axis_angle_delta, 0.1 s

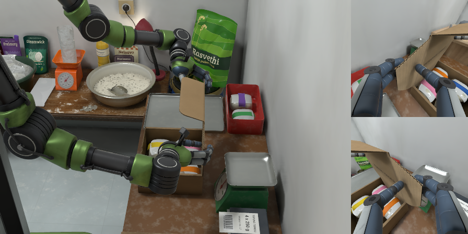R 615 -108 240, 70 62 -34, 66 -75 0, 20, tips 0 -20 146, 12 18 147, -12 18 147. L 639 211 239, 60 -72 -34, -77 -64 0, 23, tips 0 20 145, 12 -19 147, -12 -19 147. Base. Camera 517 -1112 1098, 2 80 -60, 100 -2 0

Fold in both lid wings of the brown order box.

right gripper: 1.1; thumb: 0.0 0.5 0.0; index: 0.0 -0.6 0.0; middle: 0.0 -0.6 0.0
left position: 0.0 0.0 0.0; gripper: 1.4; thumb: 0.0 -0.5 0.0; index: 0.0 0.5 0.0; middle: 0.0 0.5 0.0
base: 0.0 0.0 0.0
